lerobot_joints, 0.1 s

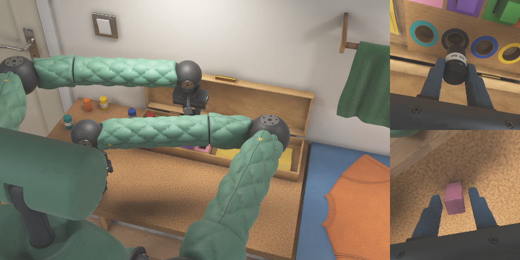R joints 87 12 -93 120 -94 89 -53, 494 165 842, 0 0 -100, 32 95 0, 38. L joints 95 23 -95 96 79 -82 73, 836 -38 900, 26 1 -97, 0 100 1, 29. Torso joints 550. Base. Camera -289 -382 1882, 71 21 -67, 29 -96 0
{"right_j1.pos": 87.2, "right_j2.pos": 12.1, "right_j3.pos": -92.8, "right_j4.pos": 120.5, "right_j5.pos": -94.5, "right_j6.pos": 88.6, "right_j7.pos": -53.2, "right_grip.pos": 35, "left_j1.pos": 94.7, "left_j2.pos": 23.4, "left_j3.pos": -95.0, "left_j4.pos": 95.6, "left_j5.pos": 78.8, "left_j6.pos": -82.2, "left_j7.pos": 73.3, "left_grip.pos": 26, "t1.pos": 549.9, "forward.pos": 0.0, "left.pos": 0.0, "turn_left.pos": 0.0}

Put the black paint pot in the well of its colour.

{"right_j1.pos": 87.2, "right_j2.pos": 12.2, "right_j3.pos": -92.8, "right_j4.pos": 120.5, "right_j5.pos": -94.5, "right_j6.pos": 88.6, "right_j7.pos": -53.2, "right_grip.pos": 35, "left_j1.pos": 93.2, "left_j2.pos": 23.1, "left_j3.pos": -95.4, "left_j4.pos": 95.5, "left_j5.pos": 77.3, "left_j6.pos": -81.2, "left_j7.pos": 73.8, "left_grip.pos": 23, "t1.pos": 550.3, "forward.pos": 0.1, "left.pos": 0.0, "turn_left.pos": 0.0}
